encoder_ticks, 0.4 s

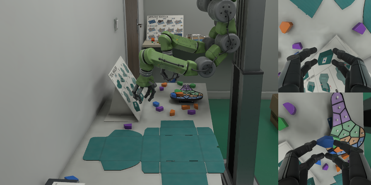R joints -19 -44 65 89 126 150 -16, 320 -85 125, -10 9 -99, -90 41 13, 41, tips 18 -28 146, 18 29 146, -18 8 141, -18 -8 141. L joints 11 -13 45 80 143 134 -22, 485 221 115, 13 -19 -97, 82 57 -1, 41, tips 18 28 146, 18 -28 147, -18 -28 147, -18 28 146. Torso joints 763. Base. Camera 440 1956 769, 4 -94 -34, -100 -3 -3
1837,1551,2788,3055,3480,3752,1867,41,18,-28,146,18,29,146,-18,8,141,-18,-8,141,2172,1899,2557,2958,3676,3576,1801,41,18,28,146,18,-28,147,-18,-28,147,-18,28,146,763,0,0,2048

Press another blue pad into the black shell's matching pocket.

1669,1509,2792,3065,3503,3751,1790,26,18,-13,142,18,7,140,-18,8,141,-18,-7,141,2171,1900,2554,2959,3676,3569,1806,41,18,28,146,18,-28,147,-18,-28,147,-18,28,146,763,0,0,2048
